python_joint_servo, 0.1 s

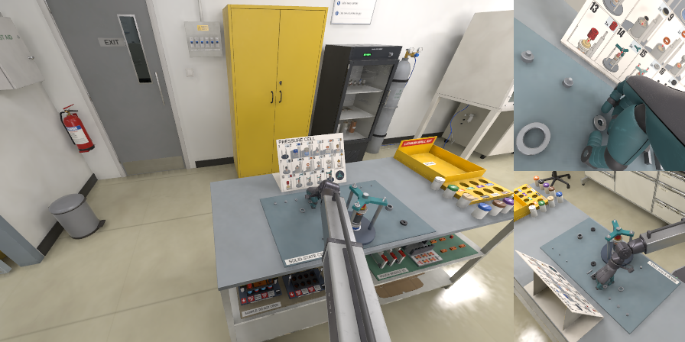R joints 9 85 206 15 -48 -24, 841 -68 5, 4 0 -100, 99 16 4, 15, tips 17 24 104, 17 72 106, 7 37 87, -9 31 79, -18 32 70. Torso joints 609. Base. Camera 42 176 757, 82 4 -57, 5 -100 0
arm.servo_j([0.149, 1.485, 0.206, 0.258, -0.836, -0.418])
arm.gripper.move(0.015)
arm.move_thumb(0.017, 0.024, 0.104)
arm.move_index(0.017, 0.072, 0.106)
arm.move_middle(0.007, 0.037, 0.087)
arm.move_ring(-0.009, 0.031, 0.079)
arm.move_little(-0.018, 0.032, 0.070)
torso.move(0.609)
base.move(0.000, 0.000, 0.000)

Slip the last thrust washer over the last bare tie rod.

arm.move_index(0.017, 0.070, 0.105)
arm.move_ring(-0.009, 0.031, 0.078)
arm.move_little(-0.018, 0.033, 0.070)
